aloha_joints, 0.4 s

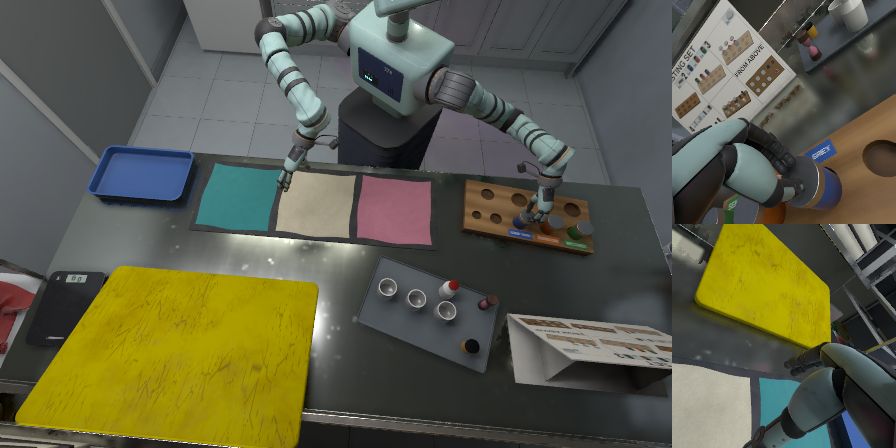R joints 117 28 -90 83 -130 86 -120, 557 63 194, 0 0 -100, 100 0 0, 81, tips 13 -10 103, 18 89 104, 3 90 105. L joints -39 31 76 119 92 -100 36, 96 650 89, -1 0 -100, -69 -72 1, 14, tips 13 -26 104, 18 -52 105, 3 -53 105. Torso joints 228. Base. Camera 906 530 1055, -33 -29 -90, -68 73 1
[-0.682, 0.546, 1.327, 2.069, 1.608, -1.738, 0.622, 0.17, 0.013, -0.026, 0.104, 0.018, -0.052, 0.105, 0.003, -0.053, 0.105, 2.044, 0.488, -1.577, 1.443, -2.264, 1.498, -2.101, 1.00, 0.013, -0.010, 0.103, 0.018, 0.089, 0.104, 0.003, 0.090, 0.105, 0.228, 0.000, 0.000, 0.000]

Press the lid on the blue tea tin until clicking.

[-0.668, 0.533, 1.314, 2.063, 1.587, -1.727, 0.604, 0.19, 0.012, -0.026, 0.104, 0.018, -0.053, 0.105, 0.004, -0.054, 0.105, 2.044, 0.486, -1.577, 1.440, -2.264, 1.498, -2.102, 1.00, 0.013, -0.010, 0.103, 0.018, 0.089, 0.104, 0.003, 0.090, 0.105, 0.228, 0.000, 0.000, 0.000]
